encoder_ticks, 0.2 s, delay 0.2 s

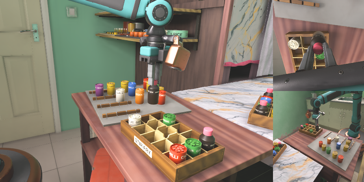R joints 27 13 92 1 76 48, 702 -320 168, 0 1 -100, 96 27 0, 23. Camera 332 -891 347, 44 84 -31, 89 -46 2
2352,2191,3096,2055,2908,2591,23

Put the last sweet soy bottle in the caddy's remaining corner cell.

2373,2218,3073,2048,2900,2603,18
